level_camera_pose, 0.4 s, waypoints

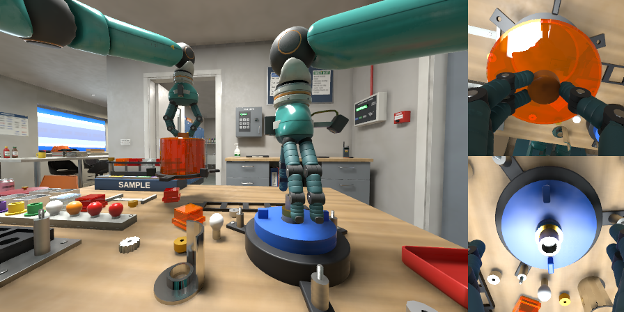R 99 72 266, 1 100 1, -11 1 -99, 126, tips 0 -75 145, 12 74 146, -12 74 146. L -158 -62 496, 0 100 0, 100 0 6, 25, tips 0 21 145, 12 -20 146, -12 -22 146. Base. Camera 164, 0 3 100, 100 0 0
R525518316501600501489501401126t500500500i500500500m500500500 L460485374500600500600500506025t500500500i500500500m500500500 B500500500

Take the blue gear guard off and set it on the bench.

R525529316502600501490501400126m500499500 L460484374500600500600500506010t500480493i500516494m500517494
